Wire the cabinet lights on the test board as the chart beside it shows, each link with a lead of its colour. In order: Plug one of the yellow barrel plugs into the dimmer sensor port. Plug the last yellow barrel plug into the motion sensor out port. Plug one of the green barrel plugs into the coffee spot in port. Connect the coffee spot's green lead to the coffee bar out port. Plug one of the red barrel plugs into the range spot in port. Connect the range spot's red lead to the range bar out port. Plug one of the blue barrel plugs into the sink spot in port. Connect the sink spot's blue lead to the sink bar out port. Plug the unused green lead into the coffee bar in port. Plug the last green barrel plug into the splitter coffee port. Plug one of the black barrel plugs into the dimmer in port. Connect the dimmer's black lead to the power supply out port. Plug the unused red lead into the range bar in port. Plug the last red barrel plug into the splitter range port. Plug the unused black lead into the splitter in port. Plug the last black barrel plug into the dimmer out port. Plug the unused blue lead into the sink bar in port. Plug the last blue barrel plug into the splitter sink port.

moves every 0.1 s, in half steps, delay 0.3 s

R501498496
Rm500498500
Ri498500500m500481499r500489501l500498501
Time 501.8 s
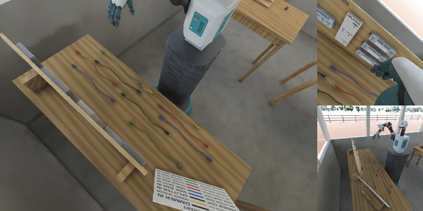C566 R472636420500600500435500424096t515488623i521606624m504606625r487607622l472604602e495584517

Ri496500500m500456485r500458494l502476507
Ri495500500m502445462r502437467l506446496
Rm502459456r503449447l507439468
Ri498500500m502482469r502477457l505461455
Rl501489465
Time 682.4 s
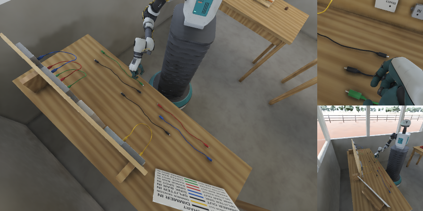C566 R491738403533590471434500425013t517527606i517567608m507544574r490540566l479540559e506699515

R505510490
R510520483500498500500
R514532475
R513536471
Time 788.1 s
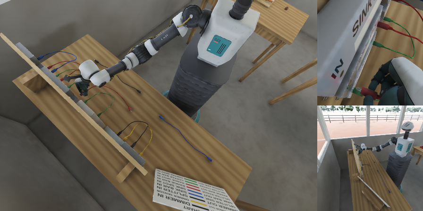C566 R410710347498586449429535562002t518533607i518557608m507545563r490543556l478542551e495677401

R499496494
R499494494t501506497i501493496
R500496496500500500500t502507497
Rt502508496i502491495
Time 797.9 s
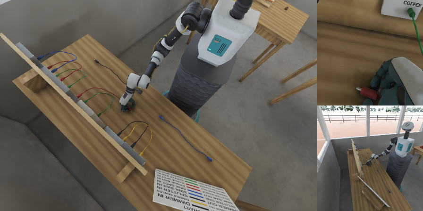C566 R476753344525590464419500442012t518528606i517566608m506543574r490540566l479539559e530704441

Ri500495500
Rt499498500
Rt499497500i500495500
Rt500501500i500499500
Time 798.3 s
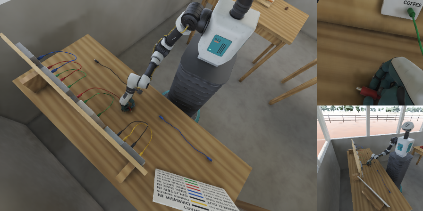C566 R476754344525590464419500442004t518532606i518560608m506543574r490540566l479539559e530704441

Rt500506499i501496498m500500498r500500498l500500498
Rt500510497i501494496m500500497r500500497
Ri501493496m500500497l501500497
Rt500509496i501492496m500500497r500500497
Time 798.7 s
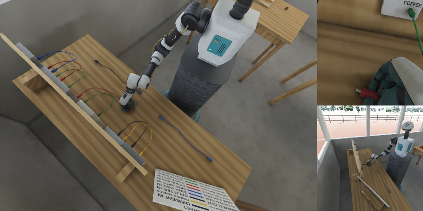C566 R476754344525590464419500442003t518532606i519558607m506543574r490540565l479539559e530704441

Rm500500497r500500497l501500498
Rm500500497l500500498
Ri502491496m500500497r499500497l500500498
hold
R502496499t501508496m500500497r500501497l500501498
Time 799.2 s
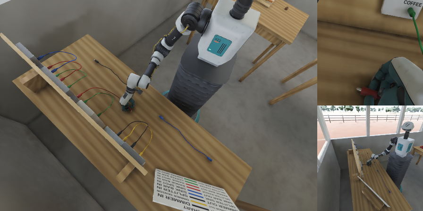C566 R476754344525590464418500442001t518534605i519557607m506544569r491540561l479539555e530704441

R502486499
R502464499499504498500t500507497i500492497m500500497r500501498l500501498
R502442499498506497500t500504498i500495498m500501498
R498430501498510497500t500503499r499501499l500501499
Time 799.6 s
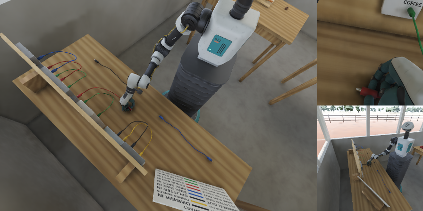C566 R476753344526590464418500442001t518534606i520557607m506544565r490541558l479540553e530704441

R494426501499516498500i501495498
R487434498501522495500t500504498r500502499
R479446496505528492500r500501500
R471456494506532491500
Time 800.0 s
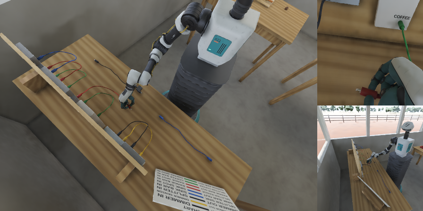C566 R475739344524589461414501449002t518534606i519558608m506544563r490542557l478541552e526701445

R468462494508534490500
R468466494507534489500
R467468496507534489500
R467466496507536489500
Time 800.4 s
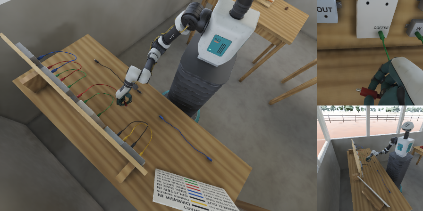C566 R469730343521589459405509470002t517534606i519558608m506544563r490543557l478541551e522701439

R467464496504536488500
R467466496504536488500
R467466496504534488500
R469466495502534487500
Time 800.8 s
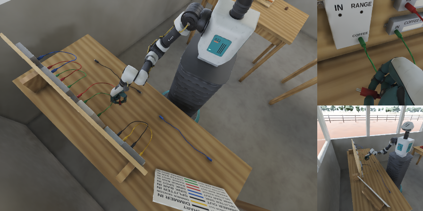C566 R461723342518589457402519497002t517534606i519558608m506544563r490543557l478541551e518700430

R467466496500536488500
R466466495500536488500
R468468494501534490500
R471474487500536493500
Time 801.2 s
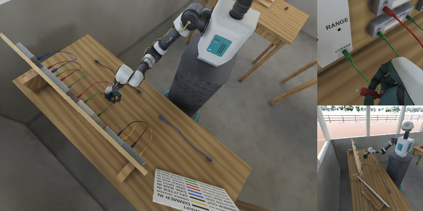C566 R454716342515588454407528523002t517534606i519558608m506544563r490543557l478541551e513698420

R471482480499536494500
R474488473500534496500
R476492472500532500500
R484496477501524502500t501505498
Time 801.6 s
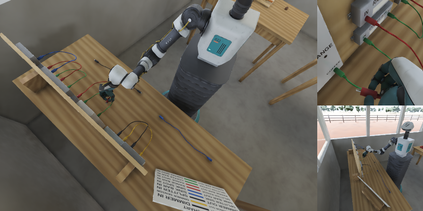C566 R446711339508587451418534546002t517534606i519558608m506544563r490543557l478541551e510694408

R491498485500516500500t501504498
R498496492500508500500
hold
hold
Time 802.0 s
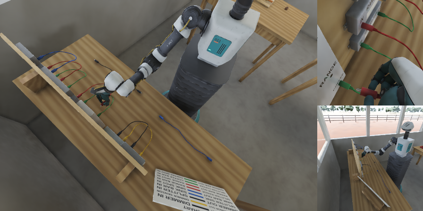C566 R441711334500587450429535561002t518534606i519558608m506544563r490543557l478541551e511691397

hold
R498496497500502500500
R492496491500504500500
R486494481500506500500
R479496473500506500500
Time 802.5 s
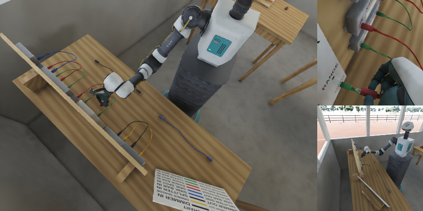C566 R441711333499587450429535562002t518534606i519558608m506544563r490543557l478541551e511691396

R477496470500506500500
R479494473503508501500
R485494479
R491494485500504500500
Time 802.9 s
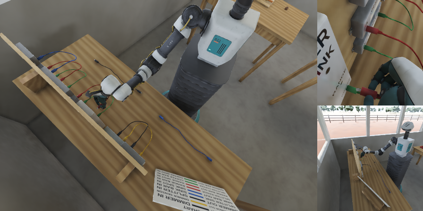C566 R437711329497587450432535564002t518534606i519558608m506544563r490543557l478541551e510686389

R495496491
R497494495
Rt501506497i501494497m500501499r500501499
Rt501507497i501492496
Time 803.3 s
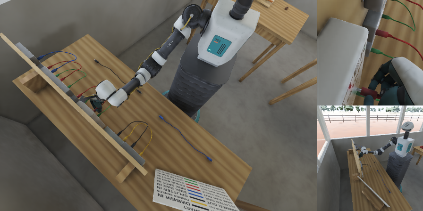C566 R433711324496587452435534568002t517534606i518558608m506544563r490543557l478541551e510682383

Rt502508496
R501496497500500500500t502509496i502491495
Rt502510495i502490494
Ri502489494
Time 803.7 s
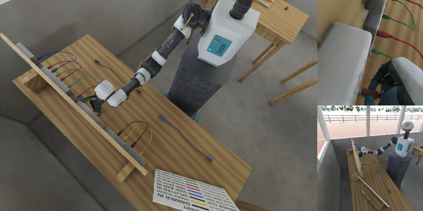C566 R433710324496587451435534568002t517534606i518557608m506545562r490543556l478541551e509682383

Rt503511495
R501496497t503514493i503487493m500499501
R500496496500502500500t504521487i504481487r500499500
R498496492502506499500t505523485i505479485
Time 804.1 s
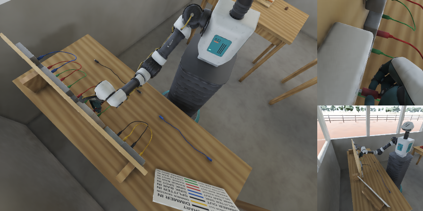C566 R433710324496587452435534568002t517534606i518557608m506545562r490543556l478541551e509681383

R494494487503510498500t505524485
R492494484503512498500i505479485r500501500
R492494484502510499500
R492494484502506499500i505478485m500501499
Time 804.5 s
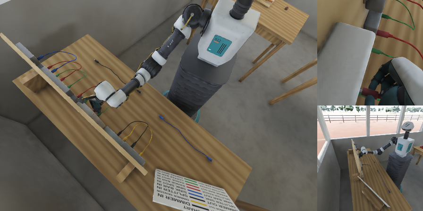C566 R433711323495588453437534570001t517535606i519557607m506544563r490542556l478541551e509679380

R493496485500504500500
hold
hold
R497496490497492502500
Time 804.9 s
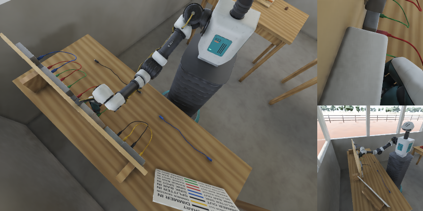C566 R432710322494589455443534575001t514535606i518557608m506545563r490543556l478541551e509676377

R498496497495486503500
R501496502496486505500
R503496505498486504500
R506496506498490501500
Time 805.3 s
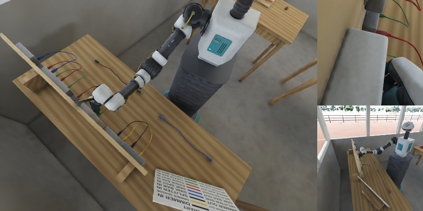C566 R432711322494588453441534573001t515535606i518557608m506545562r490543556l478541551e509678379

R506496506498494501500t504523484i505478484
Rt503522486i504480486r499500499l500501499
Rt502518489i503483489m500500499
Rt502516491i503485491
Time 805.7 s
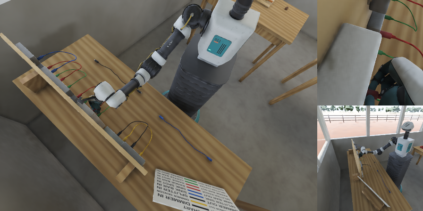C566 R432711323496587451434534567001t517535606i519557608m506545562r490543556l478541551e509681383

Rt502518489i503483489
Rt502520487i503481487m500500501
R504496502t503523485i505479485
R502496499
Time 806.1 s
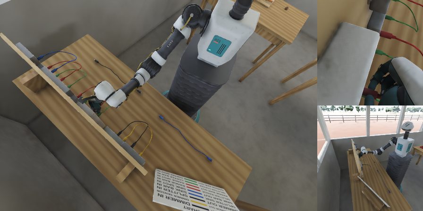C566 R432711323496587451434534566001t517535606i519557608m506545561r489543556l478542551e509681383

Rt501512494i502489494
Rt500499500i501500500m500500499
Rt501497500i500502500
Rt500495501i499504500
Rt500492499i499509499m500499503r500498502l501498502
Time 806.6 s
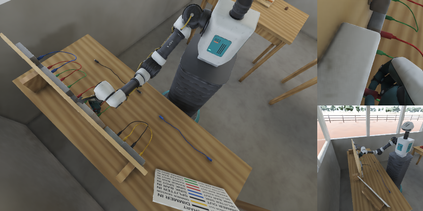C566 R432711323496587451434534566001t517535606i520557608m506545562r489543556l478542551e509681383

Rt500493500i498509499m500499506r500499504l500499503
Rt500498500i498505500m500500507r500498507l500499504
Rt500501500m500500506l501498504
R502492503m500500506r500500503l501498505
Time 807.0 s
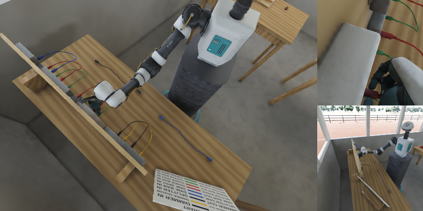C566 R432711323496587451434534566012t517527606i519564608m506545563r490542557l478541552e509681382

R501488506m500499505r500500502
R505478511r500500502
R509468515500498500500l500500502
R520458521500494504500m500500501r500500502
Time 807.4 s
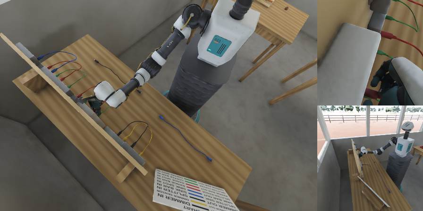C566 R432710323496587451434534566013t517527606i517567608m506544572r490541563l478539557e509681383

R533452527501490506500
R548452529502486511500r500499501l501500500
R560458529503482512500
R568484527503480512500
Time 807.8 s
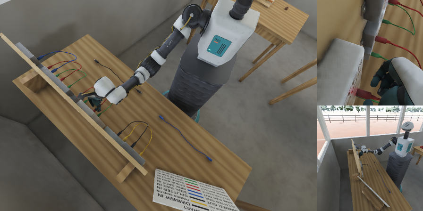C566 R434704327496587451431533564013t517527606i517567608m506544574r490541565l478539559e509684387

R569510526502478515500
R564534524501480513500
R556544522500482512500
R541540517499486510500
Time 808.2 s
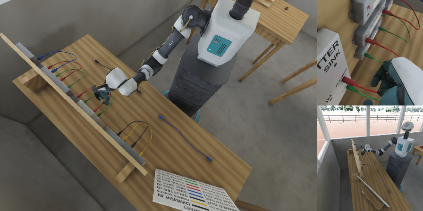C566 R447698333494587452420525555013t517527606i517567608m506544574r490540566l479539559e516694396

R527526509499492505500
R515512505
hold
hold
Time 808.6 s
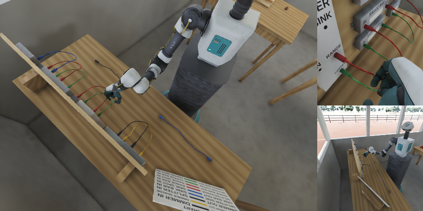C566 R457707337492587451412518545013t517527606i517567608m506544574r490540566l479539559e525702406

hold
B500501494
B500505480
B500510463
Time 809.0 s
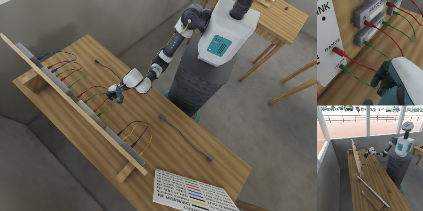C566 R458708337493587451412518544013t517527606i517567608m506544574r490540566l479539559e525702406

B500513449
B500515441
B500514442
B500513448
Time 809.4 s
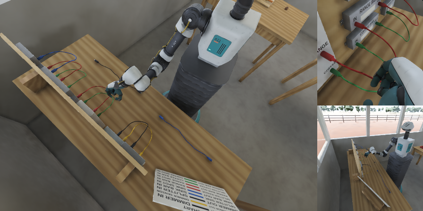C566 R455708348489587452416518551013t517527606i517567608m506544574r490540566l479539559e529702412

B500509463
B500504480
hold
R500500500
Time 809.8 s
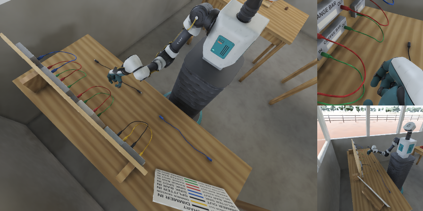C566 R453708369481587454425518564013t517527606i517567608m506544574r490540566l479539559e535702421

hold
hold
hold
hold
